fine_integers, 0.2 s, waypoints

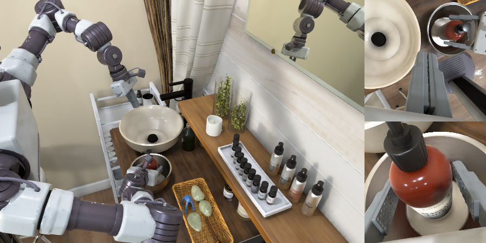R 476 130 84, 49 71 -50, 83 -56 0, 71. L 469 245 310, 30 -24 -92, -61 -79 1, 0. Camera 293 -659 972, 29 72 -63, 93 -37 1
47590,12998,8403,-21066,-11144,-12146,7146,46898,24538,31025,27964,-9503,5591,0

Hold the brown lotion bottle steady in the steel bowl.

47560,12898,8436,-21062,-11133,-12151,7146,47090,20600,29252,27952,-9518,5623,16
